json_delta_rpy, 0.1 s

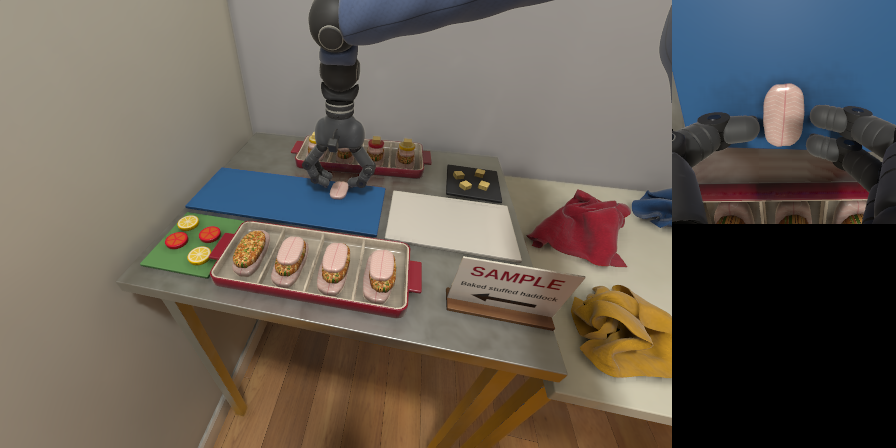R 784 -40 35, -1 0 -100, 29 96 0, 43, tips 0 -34 159, 15 32 160, -15 32 161. Base. Head -2 41. Camera 141 -7 474, 75 -3 -67, -4 -100 0

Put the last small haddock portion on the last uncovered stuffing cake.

{"arm": {"position": {"x": -0.2, "y": 0.1, "z": -5.1}}}
